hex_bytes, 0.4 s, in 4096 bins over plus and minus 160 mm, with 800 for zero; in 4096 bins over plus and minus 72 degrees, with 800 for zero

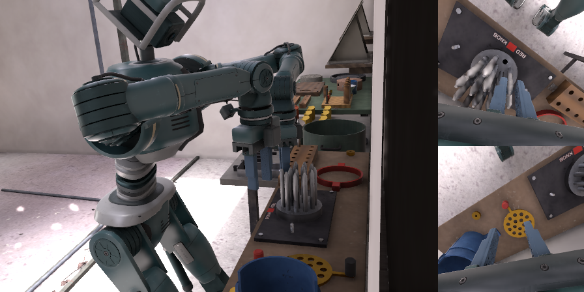R 56 340 832, 1 100 0, 59 0 81, 44. L 140 413 1081, 0 100 0, -7 0 100, 15. Base. Camera 540, -3 30 95, 100 8 0

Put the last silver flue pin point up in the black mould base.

8008008008008008009A28008027A8800800800DD5800800800
